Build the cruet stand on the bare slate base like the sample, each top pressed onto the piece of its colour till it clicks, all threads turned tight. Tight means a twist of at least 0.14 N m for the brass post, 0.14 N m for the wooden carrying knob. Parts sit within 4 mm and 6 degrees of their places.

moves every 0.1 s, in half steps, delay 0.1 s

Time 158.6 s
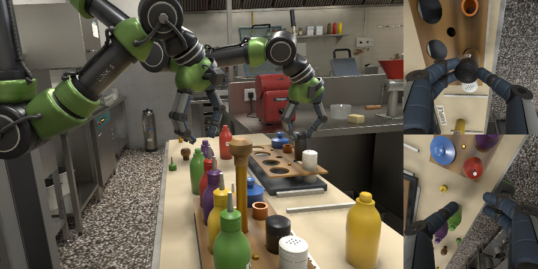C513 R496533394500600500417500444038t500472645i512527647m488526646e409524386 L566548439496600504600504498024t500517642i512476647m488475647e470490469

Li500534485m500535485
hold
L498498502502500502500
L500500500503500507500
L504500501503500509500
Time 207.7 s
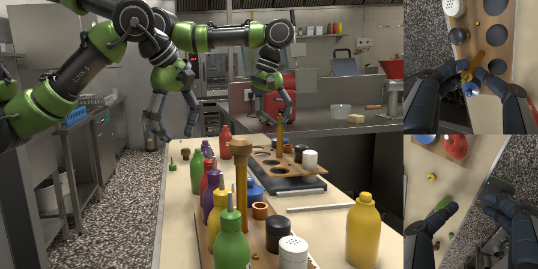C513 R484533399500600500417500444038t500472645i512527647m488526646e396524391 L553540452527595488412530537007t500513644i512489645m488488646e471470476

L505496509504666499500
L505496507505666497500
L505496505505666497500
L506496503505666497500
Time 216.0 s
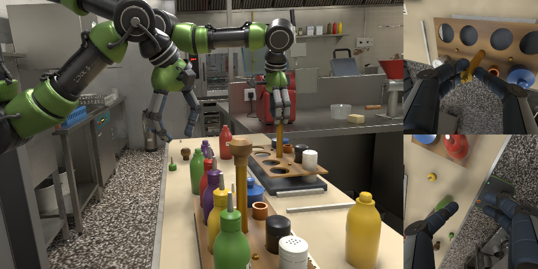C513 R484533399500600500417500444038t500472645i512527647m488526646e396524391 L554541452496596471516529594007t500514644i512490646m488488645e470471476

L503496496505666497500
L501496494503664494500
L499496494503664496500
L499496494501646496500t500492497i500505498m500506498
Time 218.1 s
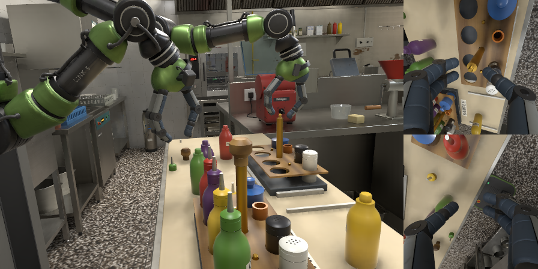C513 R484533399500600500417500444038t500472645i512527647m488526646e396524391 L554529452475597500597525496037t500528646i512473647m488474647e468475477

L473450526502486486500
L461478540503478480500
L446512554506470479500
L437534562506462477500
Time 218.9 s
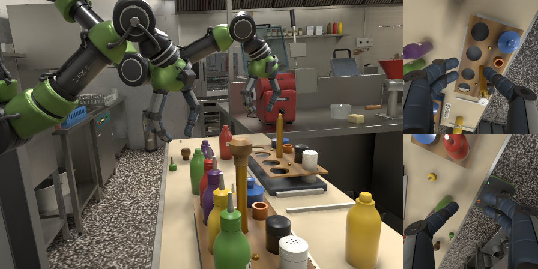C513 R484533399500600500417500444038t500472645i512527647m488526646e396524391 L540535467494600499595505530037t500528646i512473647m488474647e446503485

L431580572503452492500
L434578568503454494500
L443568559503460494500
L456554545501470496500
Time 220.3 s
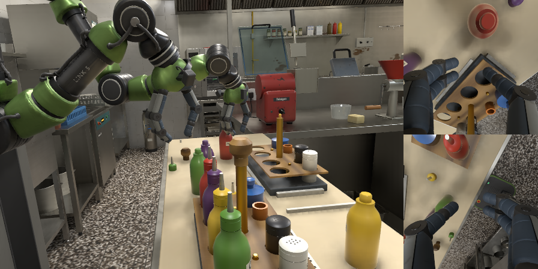C513 R484533399500600500417500444038t500472645i512527647m488526646e396523391 L526552481499600500580501560037t500528646i512473647m488474647e430514491

R498464500e500460500 L498500502e494464501
R496458499e500456500 Le493458503
R496454499e500452500 Le494456501
R498454502e502454500 Le494458501
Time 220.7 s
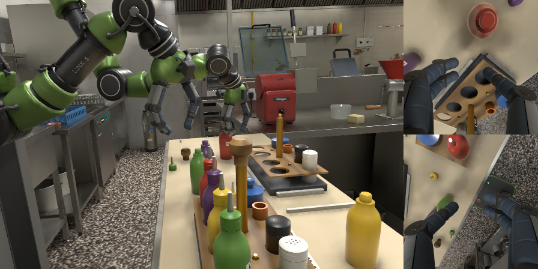C513 R484527399500600500417500444038t500472645i512527647m488526646e396517391 L526552481499600500580501560037t500528646i512473647m488474647e429508491

R498460502e502460500 L498498502e496462501
R498470502e502470500 Le498472502
R498480502e502482500
R498490500
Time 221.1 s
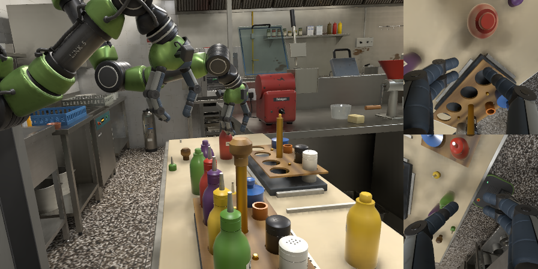C513 R484521399500600500417500444038t500472645i512527647m488526646e396512391 L526552481499600500580501560037t500528646i512473647m488474647e429503491

hold
hold
hold
R498498502 L493472503500498498500
L488450508500494498500
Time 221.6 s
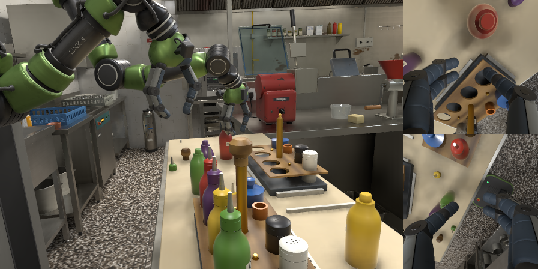C513 R484521399500600500417500444038t500472645i512527647m488526646e396511391 L526552481499600500580501560037t500528646i512473647m488474647e429502491

L476434522500482498500
L461436540500470500500
L446448554500460500500
L437464562500454500500
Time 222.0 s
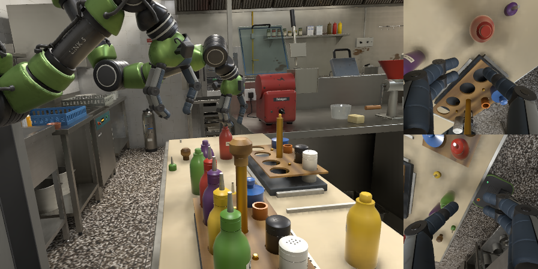C513 R484521399500600500417500444038t500472645i512527647m488526646e396511391 L523542485501600500573500568037t500528646i512473647m488474647e426504493

L432484568500450500500
L434500568500448500500
L436518568502446500500
L438532567502448500500
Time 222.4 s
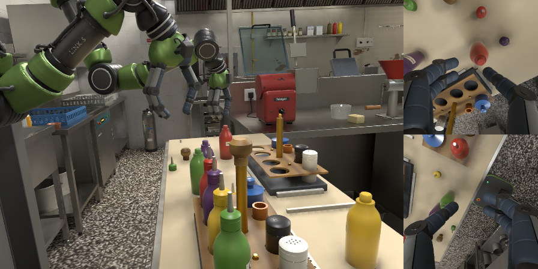C513 R484521399500600500417500444038t500472645i512527647m488526646e396511391 L511540497501600500549500587037t500528646i512473647m488474647e420506496

L440546565500448500500
L443562563500448502500
L448580556500452502500
L458592548500458502500
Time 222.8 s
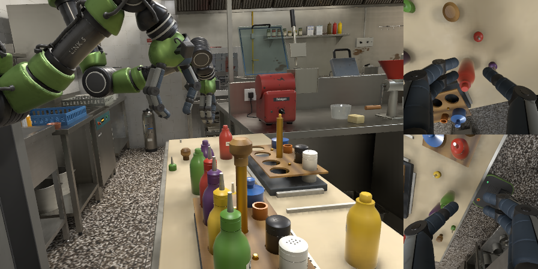C513 R484521399500600500417500444038t500472645i512527647m488526646e396511391 L504548505501600500526500596037t500528646i512473647m488474647e413508498

L470592533500472500500
L483580519
L490554509
hold
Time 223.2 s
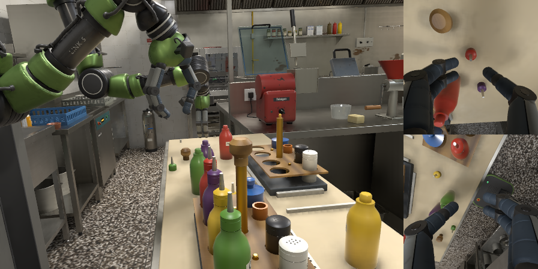C513 R484521399500600500417500444038t500472645i512527647m488526646e396511391 L499562510500600500511500599037t500528646i512473647m488474647e411509499

hold
hold
hold
hold
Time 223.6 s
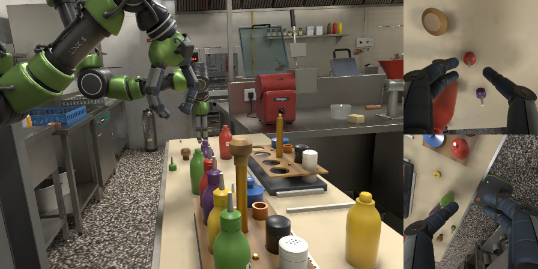C513 R484521399500600500417500444038t500472645i512527647m488526646e396511391 L499564511500600500511500599037t500528646i512473647m488474647e410509499

hold
hold
L500500498
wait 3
L496510499
L496524499502498502500t500496500i500504500m500504500
L496538499t500492498i500506499m500506499
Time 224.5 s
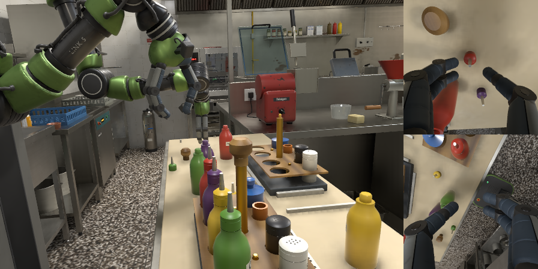C513 R484521399500600500417500444038t500472645i512527647m488526646e396511391 L499565510500600500511500599037t500528646i512473647m488474647e411509499

L498548500t500497500i500503500m500503500
L498550500500500500500t500491497i500507498m500507498
L498548500t500502500i500500501m500499500
L498532500t500502501
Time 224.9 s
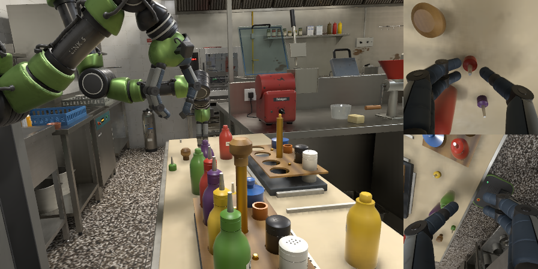C513 R484521399500600500417500444038t500472645i512527647m488526646e396511391 L499572510499600500510500599024t500520644i512479646m488479646e412509499

Li500497501m500497501
L498506502t500502501
Lt500496500i500505499m500503500
Lt500495500i500506500m500504500
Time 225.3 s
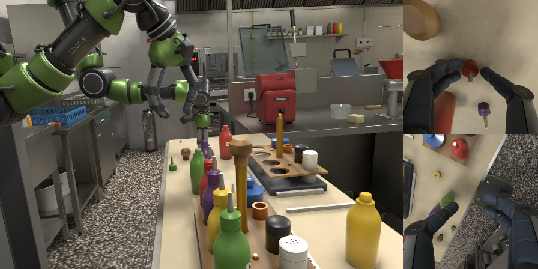C513 R484521399500600500417500444038t500472645i512527647m488526646e396511391 L499576510500600500511500599028t500523646i512478647m488477646e412509499

Lt500495500m500505500
Lt500495500i500505500m500504500
Lt500499500i500501500m500504500
Lm500505500
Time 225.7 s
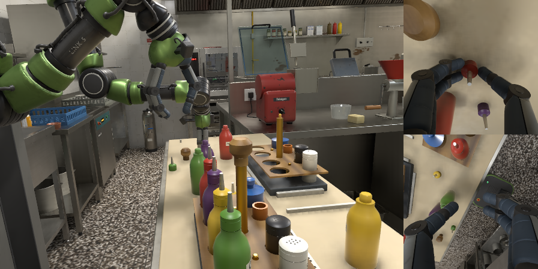C513 R484521399500600500417500444038t500472645i512527647m488526646e396511391 L499576510500600500511500599019t500519646i512482647m488482647e412509499

Lt500492497i500506498m500505499
Lt500476489i500519493m500515494
Lt500469483i500524489m500521490
Lt500472485i500524489
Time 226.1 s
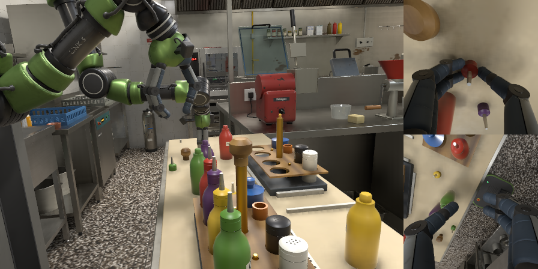C513 R484521399500600500417500444038t500472645i512527647m488526646e396511391 L499576510500600500511500599016t500516645i512483647m488484646e412509499

L498496500t500472485i500525488m500522489
L498484500i500526488m500524489
L500464498i500527487m500524488
L503436494500502500500t500472485m500525488
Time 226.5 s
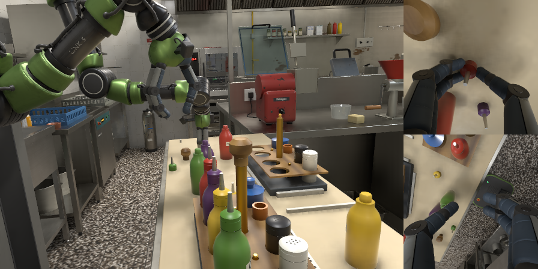C513 R484521399500600500417500444038t500472645i512527647m488526646e396511391 L499575510500600500511500599014t500515644i512483647m488484646e412509499

L506410491500506500500t500471484i500528487
L515388482500510500500i500528486m500526487
L525376474498516500500t500470483i500529486
L537372464498520500500t500468481i500531484m500528485
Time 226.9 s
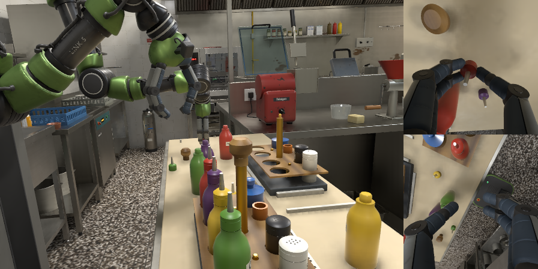C513 R484521399500600500417500444038t500472645i512527647m488526646e396511391 L501558508500600500515500599014t500515644i512483647m488484646e413508499

L548376457496522499500t500465478i500533482m500531483
L563394454494522501500
L575416454491520503500
L571450461489516504500
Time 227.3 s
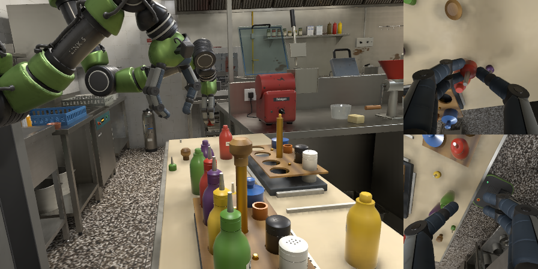C513 R484521399500600500417500444038t500472645i512527647m488526646e396511391 L509542502500600498525502597014t500515644i512483646m488484646e423505497

L558484469489512504500
L538516482
L518536491
L505534497
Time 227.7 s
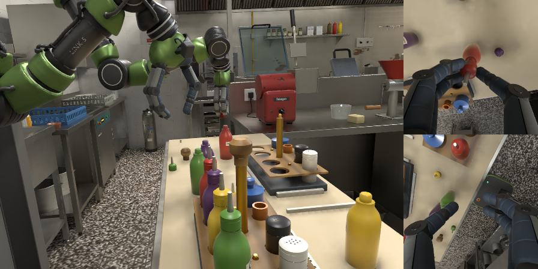C513 R484521399500600500417500444038t500472645i512527647m488526646e396511391 L518540497497600493531507595014t500515644i512483646m488484646e430502496

hold
hold
hold
hold
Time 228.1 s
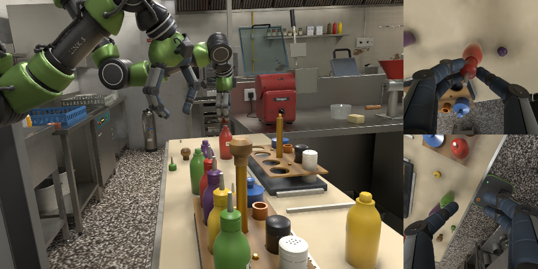C513 R484521399500600500417500444038t500472645i512527647m488526646e396511391 L519544497497600493531508595014t500515644i512483646m488484646e430502496

hold
L500510502
L500520502
L500530502496500499500
L498534502494502499500t500466479i500534481
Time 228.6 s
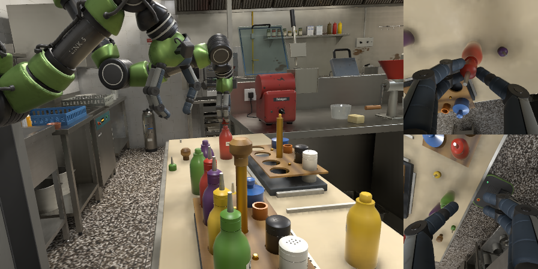C513 R484521399500600500417500444038t500472645i512527647m488526646e396511391 L519546497497600493531508595014t500515644i512483646m488484646e430502496

L498534502494502499500
L498534502
L496534501
L496540501
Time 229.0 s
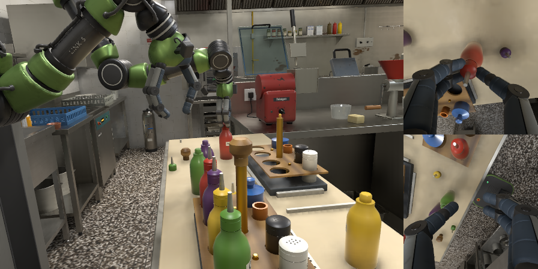C513 R483520399500600500417500444038t500472645i512527647m488526646e396511391 L519549497498599490532510594014t500515643i512483646m488484646e429502496

L496540499t500465477i500532484m500530485
L498534500
L496518499
L496500499
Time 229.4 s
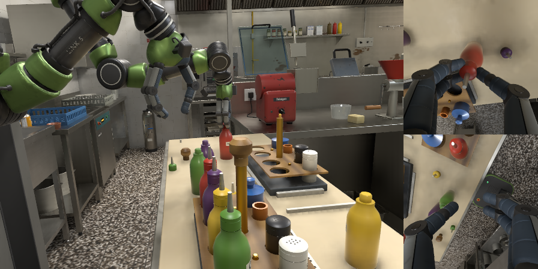C513 R483520399500600500417500444038t500472645i512527647m488526646e396511391 L519550497499599490532510594013t500514642i512483646m488483645e430502496

L496484499
L496470499
L496460499
L496454501i500534482m500531484
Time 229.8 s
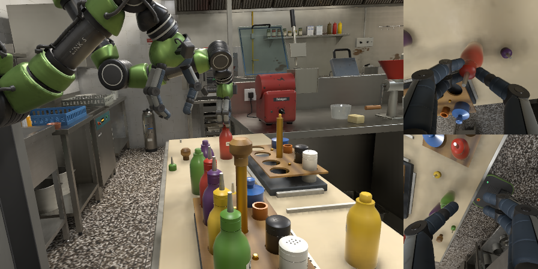C513 R484521399500600500417500444038t500472645i512527647m488526646e396511391 L519548497497599489532511594013t500513642i512482647m488483646e429502496

L494464501
hold
L498490500
hold
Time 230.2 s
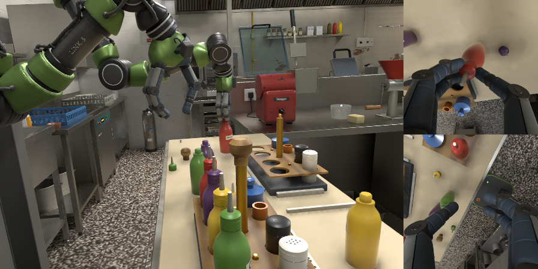C513 R483520399500600500417500444038t500472645i512527647m488526646e396511391 L519543497498599490532510594014t500513642i512482647m488483646e430502496

hold
hold
hold
L496476499
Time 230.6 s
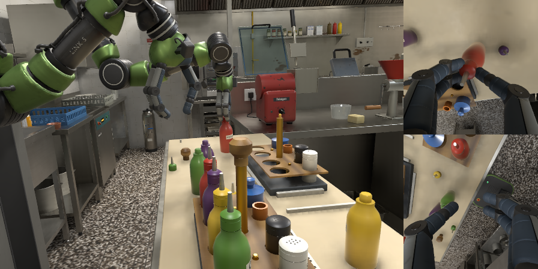C513 R484521399500600500417500444038t500472645i512527647m488526646e396511391 L519543497497599490532510594014t500513642i512482647m488483646e430502496

L500456498
L517432485506500499500t500467479
L536420468511500498500
L562420446513500496500
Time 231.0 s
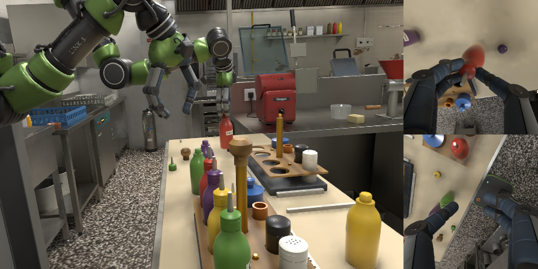C513 R484520399500600500417500444038t500472645i512527647m488526646e396511391 L520537496498600491532509594014t500514642i512482647m488483646e434500495

L581430430
L593446420498498502500
L594462423485498504500
L577490438479500507500
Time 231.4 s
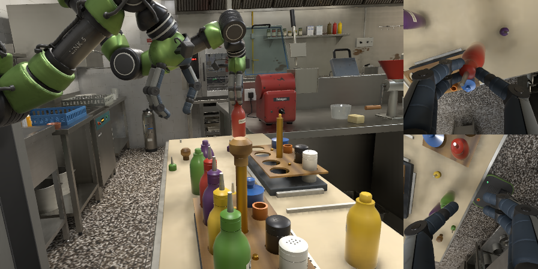C513 R484521399500600500417500444038t500472645i512527647m488526646e396511391 L533527486498600495532506595014t500514642i512482647m488483646e448490489

L554516456477500506500
L530538477481500503500
L514548490
L503538496
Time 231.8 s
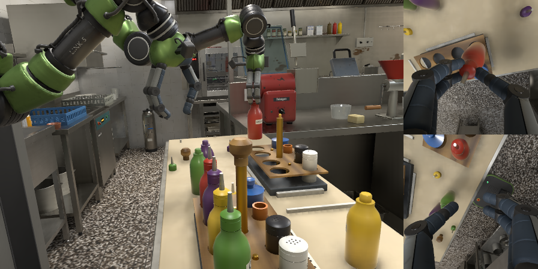C513 R484521399500600500417500444038t500472645i512527647m488526646e396511391 L543530478495598483532518593014t500514642i512482647m488483646e455483488

L498524498498500500500
hold
hold
L498498502
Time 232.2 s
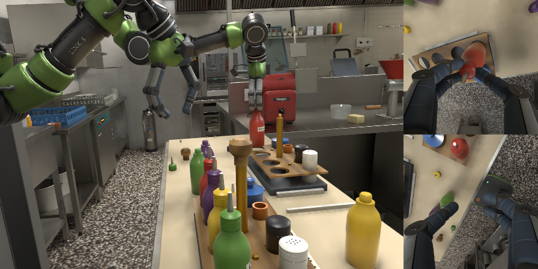C513 R484521399500600500417500444038t500472645i512527647m488526646e396511391 L543534478495598482532518593014t500514642i512482647m488483646e455483488

hold
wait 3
L495496503
hold
hold
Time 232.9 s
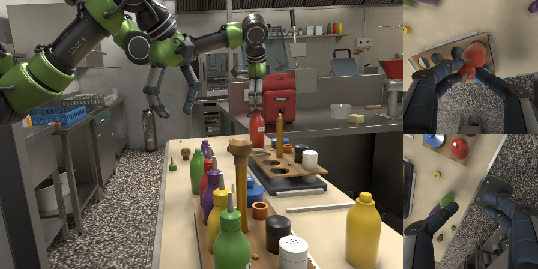C513 R484521399500600500417500444038t500472645i512527647m488526646e396511391 L543534478495598482532518593014t500514642i512482647m488483646e455484488

hold
hold
L496506499
L496516499
L496524499
